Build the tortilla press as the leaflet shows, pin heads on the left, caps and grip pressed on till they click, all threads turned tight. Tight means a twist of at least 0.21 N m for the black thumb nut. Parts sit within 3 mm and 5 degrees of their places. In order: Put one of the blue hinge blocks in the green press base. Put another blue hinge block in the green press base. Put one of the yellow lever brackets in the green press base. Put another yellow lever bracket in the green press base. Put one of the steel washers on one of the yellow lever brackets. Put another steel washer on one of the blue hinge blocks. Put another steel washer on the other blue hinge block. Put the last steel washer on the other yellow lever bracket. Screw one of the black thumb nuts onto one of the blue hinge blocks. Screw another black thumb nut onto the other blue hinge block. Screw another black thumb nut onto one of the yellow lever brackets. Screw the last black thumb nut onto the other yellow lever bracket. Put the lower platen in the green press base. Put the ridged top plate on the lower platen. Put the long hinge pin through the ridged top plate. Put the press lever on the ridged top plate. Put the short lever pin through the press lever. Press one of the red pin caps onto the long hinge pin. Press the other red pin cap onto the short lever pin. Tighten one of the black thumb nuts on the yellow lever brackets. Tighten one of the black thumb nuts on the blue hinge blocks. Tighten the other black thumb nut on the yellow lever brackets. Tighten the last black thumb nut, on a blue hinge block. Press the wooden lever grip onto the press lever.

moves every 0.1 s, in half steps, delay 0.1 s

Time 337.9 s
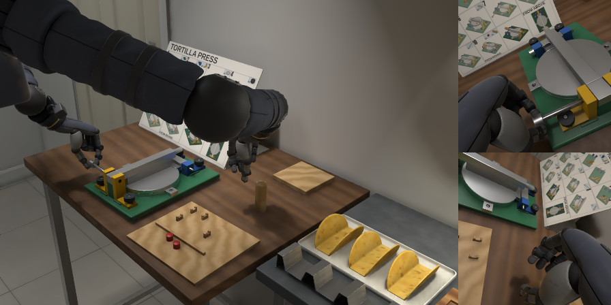C527 R509646500500600500463500593032t515523624i521570626m504570626r487570622l472572609e498570408 L414659534516598485431500428003t515466624i515440625m506455563r490458556l478458551e341587584

L509500492
L508498490
L507498492
L509500492
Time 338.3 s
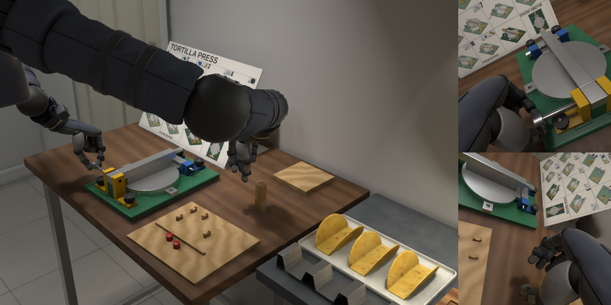C527 R510646500500600500463500593032t515523624i521570626m504570626r487570622l472572609e498570408 L416659532516598485431500428003t515466624i515440625m506455563r490458556l478458551e344589584

L509500492
L509500492e517502499
L507500492
L509500492
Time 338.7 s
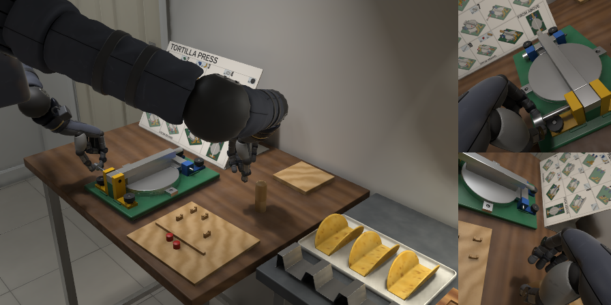C527 R509646500500600500463500593032t515523624i521570626m504570626r487570622l472572609e498570408 L417659531516598485431500428003t515466624i515440625m506455563r490458556l478458551e346590583

L507500492
L507498492
L507498492
L509500492
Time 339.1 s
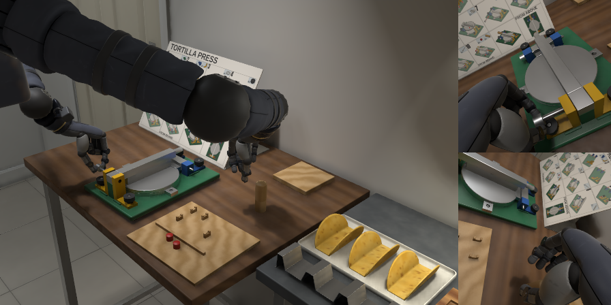C527 R510646500500600500463500593032t515523624i521570626m504570626r487570622l472572609e498570408 L419659529516598485431500428003t515466624i515440625m506455563r490458556l478458551e349591582

L509500490
L509500490
L507500492
L507500492
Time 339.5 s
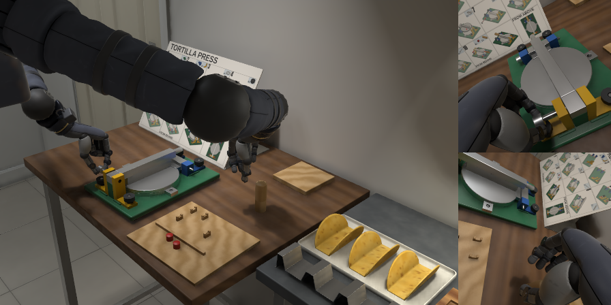C527 R510646500500600500463500593032t515523624i521570626m504570626r487570622l472572609e498570408 L421659527516598485431500428003t515466624i515440625m506455563r490458556l478458551e351593581

L509500492
L509500492
L509498492
L507498492
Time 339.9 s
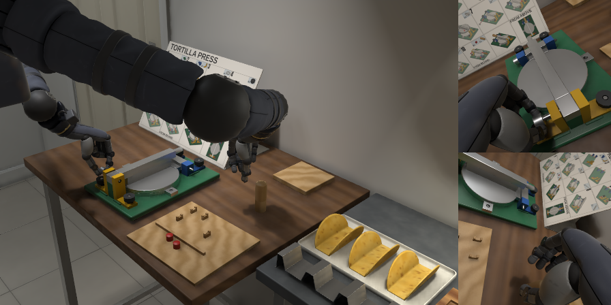C527 R509646500500600500463500593032t515523624i521570626m504570626r487570622l472572609e498570408 L423659525516598485431500428003t515466624i516440625m506455563r490458556l478458551e353594580

L507500492
L507500492
L507500492e515502499
L506500494
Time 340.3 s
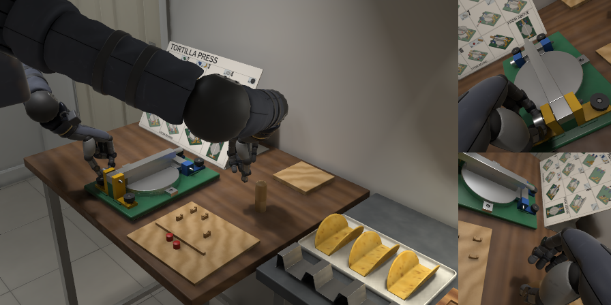C527 R510646500500600500463500593032t515523624i521570626m504570626r487570622l472572609e498570408 L424659524516598485431500428003t515466624i516440625m506455563r490458556l478458551e355595579

hold
hold
hold
Rt500498501i500504501m500501500
Rt499488502i501514502m500509501r500492497l501497499
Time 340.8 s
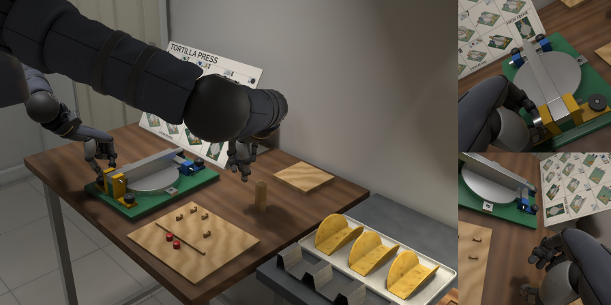C527 R509646500500600500463500593032t515523624i521570626m504570626r487570622l472572609e498570408 L425659523516598485431500428003t515466624i516440625m506455563r490458556l478458551e357595578

Rt499476501i502525501m501522502r502474479l504482492 Lt505476491r500499500
Rt500470498i502526498m502531500r502471461l507468475
Rt500475496i502522496m502527498r501481454l506472458
Rt501486497r500494469l503486464
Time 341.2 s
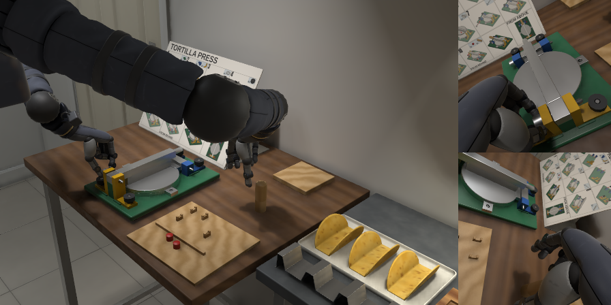C527 R509646500500600500463500593084t515498625i523597626m505595627r489542592l478546593e498570408 L425659523516598485431500428003t516466624i516440625m506455563r490457556l478458551e357595578

Rl500497478
Rm500502500r501500497l500500493
Rt500499500r501500498
Rr501500498l501500498
Rr500500498
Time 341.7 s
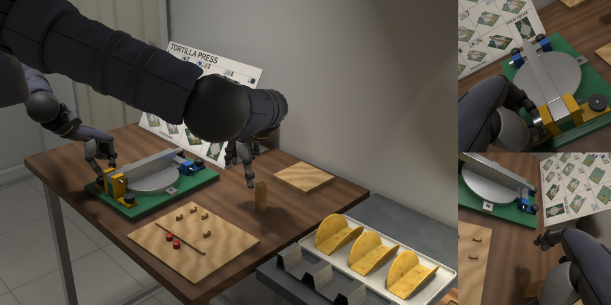C527 R509646500500600500463500593096t515488623i524606624m506606625r490540570l479538563e498570408 L425659523516598485431500428004t516466624i516440625m506455563r490457556l478458551e357595579

Rr500500498l500500498
Rr500500498
hold
Rr500500499l500501499
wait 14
Le478514491
Le453532476
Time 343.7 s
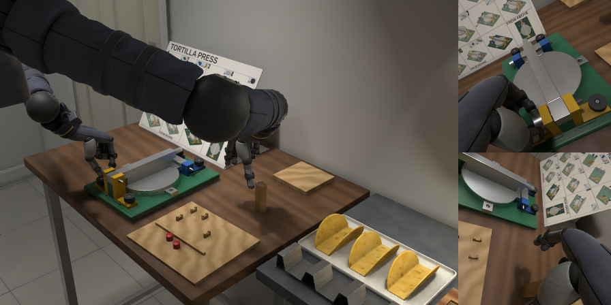C527 R509646500500600500463500593096t515488623i524606624m506606625r490540567l479539560e498570408 L425659523516598485431500428004t516466624i516440625m506455563r490457556l478458551e357595579

Le442540466
Le442540460
Le443540456
Le444538452
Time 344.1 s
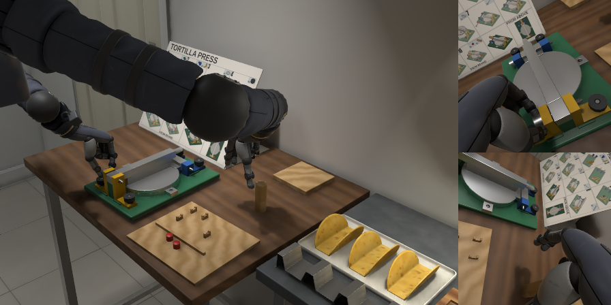C527 R509646500500600500463500593096t515488623i524606624m506606625r490540567l479539560e498570408 L425659523516598485431500428004t516466624i516440625m506455563r490457556l478458551e346603572

Le448536447
Le452534442
Le453534438
Le456532435
